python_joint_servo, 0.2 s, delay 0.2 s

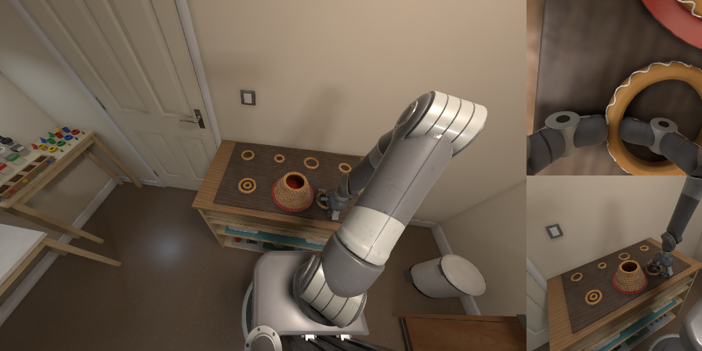R joints 37 40 8 128 -14 7 -21, 449 -194 19, 13 0 -99, 99 1 13, 7, tips 0 -17 157, 30 103 173, 0 14 159, -30 104 172. Torso joints 861. Base. Camera 15 156 872, 61 0 -79, 0 -100 0
arm.servo_j([0.641, 0.701, 0.145, 2.228, -0.249, 0.123, -0.363])
arm.gripper.move(0.007)
arm.move_thumb(0.000, -0.017, 0.157)
arm.move_index(0.030, 0.103, 0.173)
arm.move_middle(0.000, 0.014, 0.159)
arm.move_ring(-0.030, 0.104, 0.172)
torso.move(0.861)
base.move(0.000, 0.000, 0.000)

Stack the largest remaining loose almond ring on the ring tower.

arm.servo_j([0.651, 0.672, 0.158, 2.235, -0.253, 0.150, -0.371])
arm.gripper.move(0.000)
arm.move_thumb(0.000, -0.012, 0.155)
arm.move_index(0.030, 0.102, 0.173)
arm.move_middle(0.000, 0.005, 0.155)
arm.move_ring(-0.030, 0.099, 0.174)
